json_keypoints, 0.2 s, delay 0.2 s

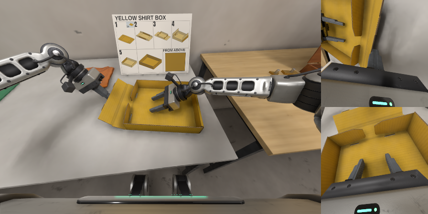R 437 33 18, 5 83 -56, 100 -6 0, 61. L 446 230 56, -2 -50 -86, 5 86 -50, 0. Base. Head 0 52. Camera 115 0 400, 62 0 -78, 0 -100 0
{"right": {"points": [430.6, -66.5, 84.8, 396.4, 35.3, 17.7, 477.3, 30.2, 17.8]}, "left": {"points": [449.0, 290.2, 159.8, 446.4, 238.3, 51.2, 445.5, 221.1, 61.3]}, "base": [0.0, 0.0, 0.000], "head": [0.001, 0.899]}

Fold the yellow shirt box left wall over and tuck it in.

{"right": {"points": [429.8, -66.7, 77.9, 394.9, 33.8, 9.1, 475.9, 28.9, 8.7]}, "left": {"points": [447.5, 245.1, 200.1, 445.1, 209.0, 85.3, 444.2, 190.5, 92.8]}, "base": [0.1, 0.0, 0.000], "head": [0.003, 0.898]}
